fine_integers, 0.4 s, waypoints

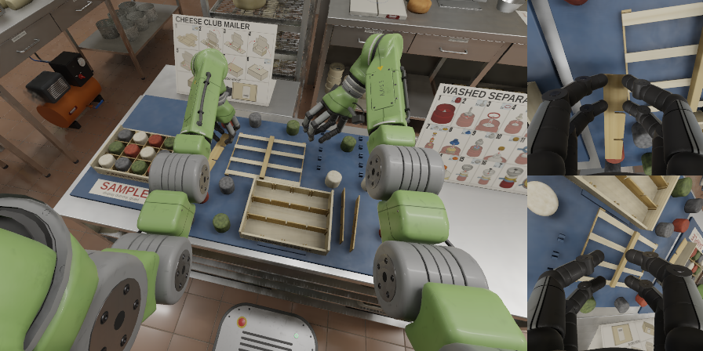R 623 -28 183, -26 43 -87, -43 75 50, 24, tips 18 -20 147, 18 20 146, -18 20 147, -18 -20 146. L 634 264 99, 1 -1 -100, -15 -99 1, 16, tips 18 15 146, 18 -17 146, -18 -17 146, -18 18 146. Base. Head 12 56. Camera 106 16 707, 54 12 -83, 21 -98 0
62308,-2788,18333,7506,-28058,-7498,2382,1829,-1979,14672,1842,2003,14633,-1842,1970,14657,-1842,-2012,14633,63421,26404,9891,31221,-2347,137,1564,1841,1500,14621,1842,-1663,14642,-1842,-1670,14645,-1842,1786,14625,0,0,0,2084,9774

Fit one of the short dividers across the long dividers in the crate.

62281,-2819,18342,7506,-28059,-7506,2374,1828,-1981,14595,1842,2014,14628,-1842,1981,14653,-1842,-2022,14628,61722,21137,10959,28812,-10550,1299,65,1841,719,14332,1842,-419,14192,-1842,-372,14188,-1842,494,14168,51,42,5,2107,9767
